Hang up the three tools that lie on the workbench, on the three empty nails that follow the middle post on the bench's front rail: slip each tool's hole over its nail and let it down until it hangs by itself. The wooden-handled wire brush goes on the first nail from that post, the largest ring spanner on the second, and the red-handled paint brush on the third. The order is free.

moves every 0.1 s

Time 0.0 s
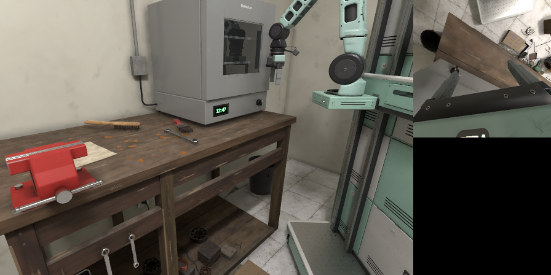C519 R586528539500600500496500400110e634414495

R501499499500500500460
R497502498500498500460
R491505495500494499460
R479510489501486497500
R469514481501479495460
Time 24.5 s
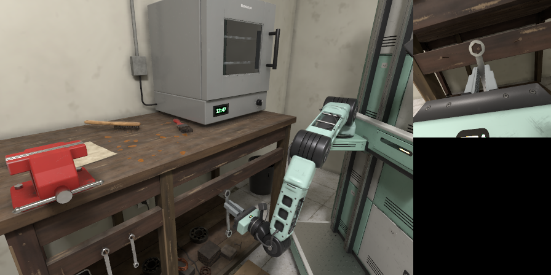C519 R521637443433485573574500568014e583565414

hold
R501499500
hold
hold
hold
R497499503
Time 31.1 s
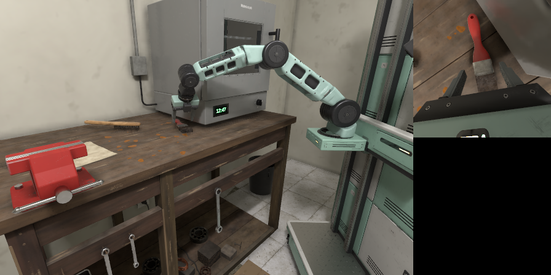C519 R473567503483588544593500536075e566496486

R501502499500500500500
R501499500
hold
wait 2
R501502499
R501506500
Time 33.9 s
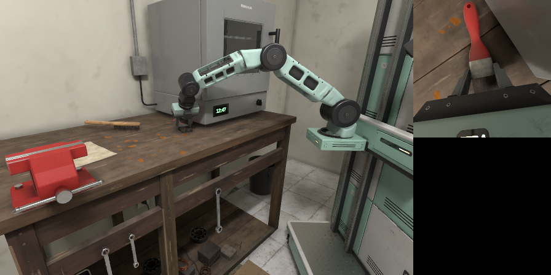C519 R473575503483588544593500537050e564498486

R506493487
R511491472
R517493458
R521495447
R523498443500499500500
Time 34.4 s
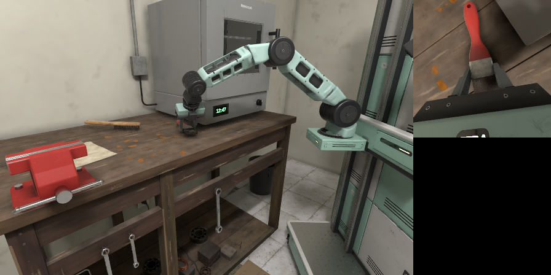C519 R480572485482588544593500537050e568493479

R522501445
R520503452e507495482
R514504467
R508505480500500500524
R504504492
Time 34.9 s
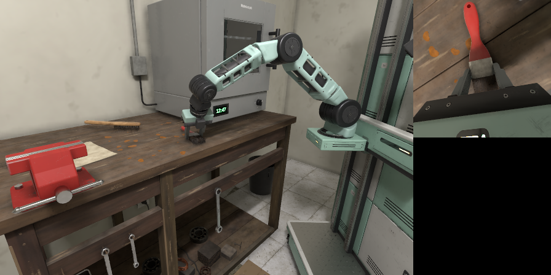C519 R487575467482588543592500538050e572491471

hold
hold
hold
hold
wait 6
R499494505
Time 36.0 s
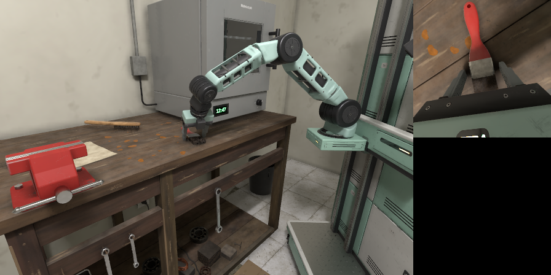C519 R488575467482588543592500538074e572491471

R497489510500500500481
R493483520497500499500
R490482529493500498500
R486486537488500495500
R485492538484500494500
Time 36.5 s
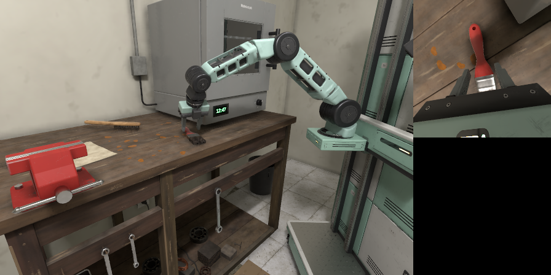C519 R483568478485592536592500538055e571490480

R487497533484500494500
R492498523488500496500
R497499510
R500499503498500499500
hold
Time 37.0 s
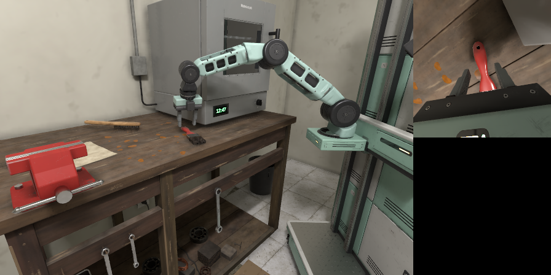C519 R479568488492598519592500538055e567495490

hold
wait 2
R500499500
R500500500
R501504500
R501509500
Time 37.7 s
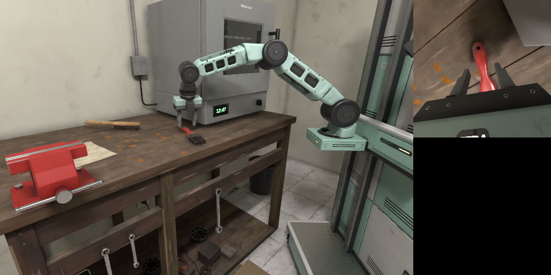C519 R479569488492598519592500538055e566495490

R501514500
R501515500
R502512500
R501507500
hold
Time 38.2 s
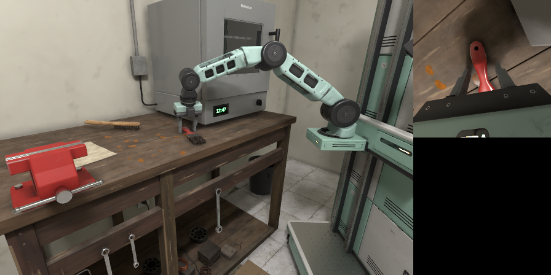C519 R479575488492598520592500538055e565497491

hold
R501499499500500500460
R501499499500500500460
R501500499500500500460
hold
R501499500500500500460
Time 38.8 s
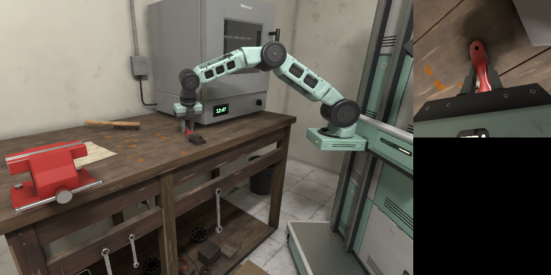C519 R479576488492598519592500538026e565497491

R501499500500500500473
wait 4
R504493500504501502500
R509485500509502504500
R517473499517504506500
R524465500523506508500
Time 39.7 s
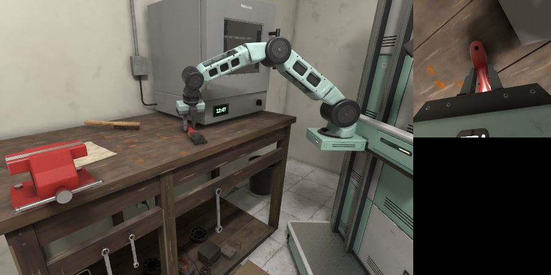C519 R482571489489595531593500536026e569491486

R531459497528507509500
R534458495531507509500
R536459491532508508500
R536460488531508508500
R534461485527507506500
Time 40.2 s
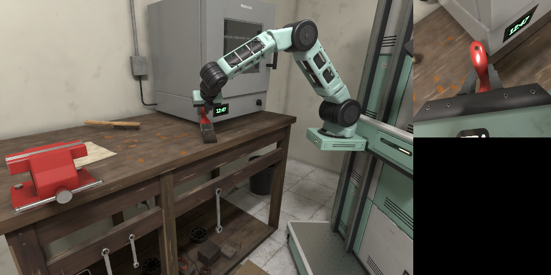C519 R498552486482566573597500524026e584480467

R530463483522506504500
R522471487514504502500
R513479491508503502500
R506488496
hold
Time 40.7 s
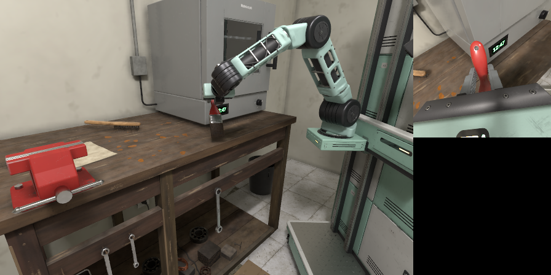C519 R507539481484547587598500518026e589478460

hold
hold
R506496495499499499500
R512493488499499498500
R523493477499499497500
R531499470500499497500
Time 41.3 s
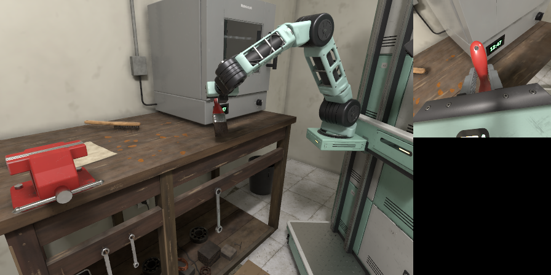C519 R512538476485548586598498519026e592476460

R538510465502498497500
R540523464504498498500
R539536467506497499500
R535544472507497500500
R531551477509496501500
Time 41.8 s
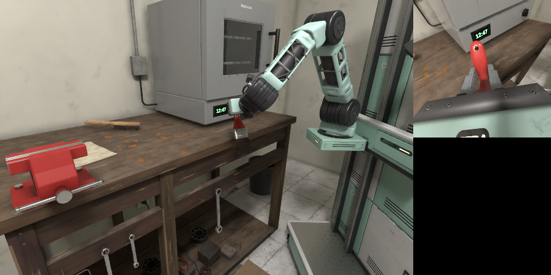C519 R530550460481542589597494523026e596477451

R527555480509495502500
R524558484510494503500
R521560487510493504500e484538464
R517561491511492505500
R513561494511491505500
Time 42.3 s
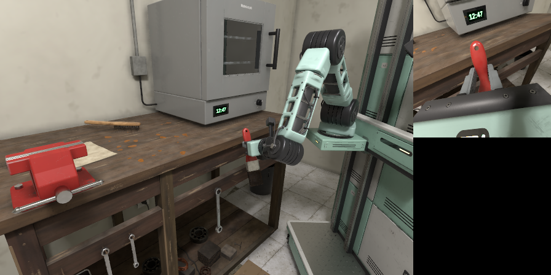C519 R541579453470524592594495532026e590493433

R509562497511490506500
R506562501511489506500
R502563504511487507500
R498563508510486507500
R494562511509485508500
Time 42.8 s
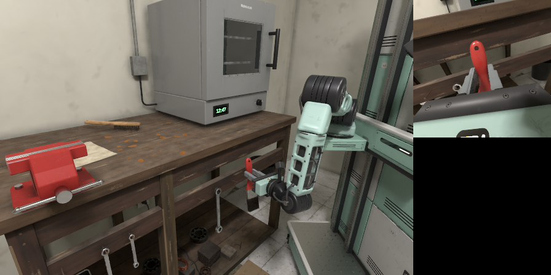C519 R543611454450502587587498550026e587526414

R491559514508485507500e500577483
R489553515507486506500e499572491
R487544516505488505500e497560500
R488532515503492504500e498544503
R489520513502496502500e496526505
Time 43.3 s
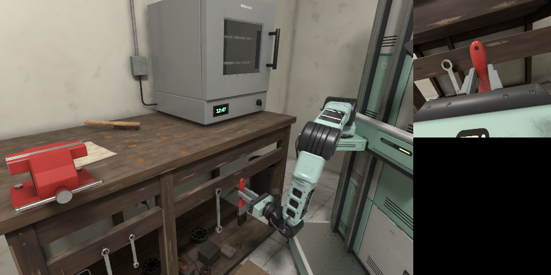C519 R538635461434486574574500567026e586559410

R492508508e498512503
R496504506e497505503
hold
hold
hold
R500499501
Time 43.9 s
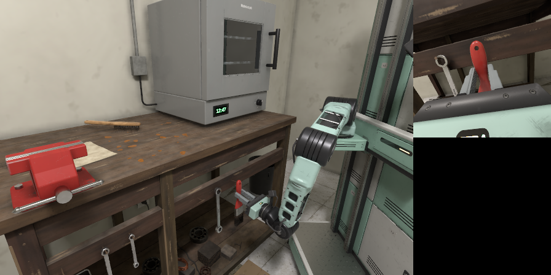C519 R535638464433486573574500568026e585562411

R500499502
R500500503
hold
hold
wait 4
R500499501
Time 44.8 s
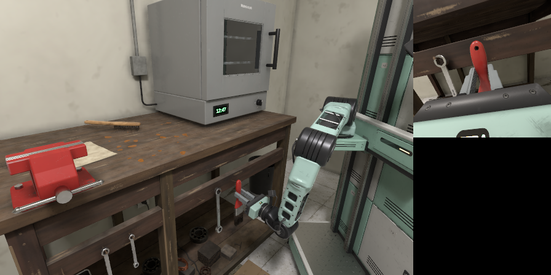C519 R535638464433486573574500568026e585563412

hold
hold
R500499500
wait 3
R500499499
hold
hold
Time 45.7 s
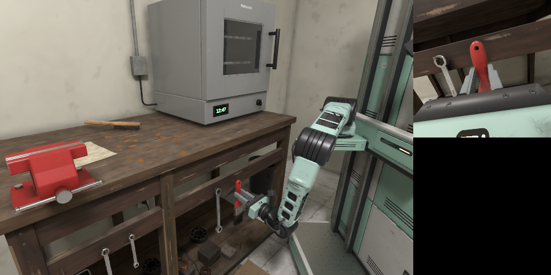C519 R535638464433486573574500568026e585563412

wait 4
R500499501
R499499502
R497499504
R495499506
R494500508
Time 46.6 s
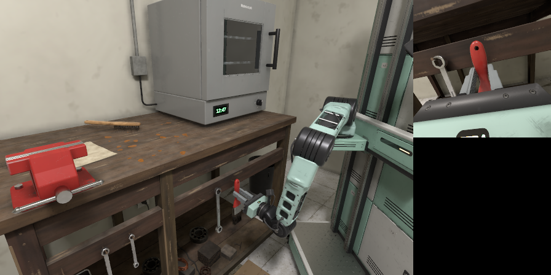C519 R533638466433486573574500568026e584563412

R494500508
R495501507
R495501506
R496502504
R498501503
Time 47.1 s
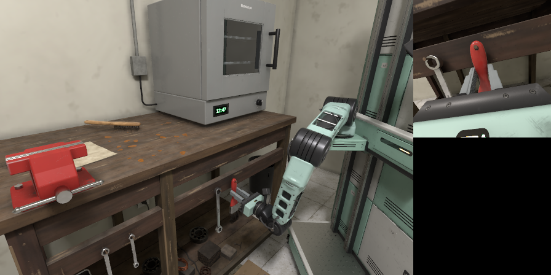C519 R531639469433486573574500568026e582564414

hold
hold
hold
R500499499500500500522
hold
hold
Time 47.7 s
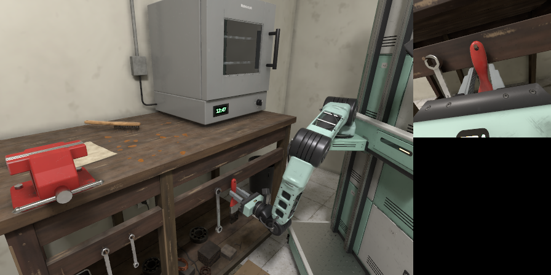C519 R531639469433486573574500568046e582564414

hold
R501499499
R506498494
R512497488
R515496484
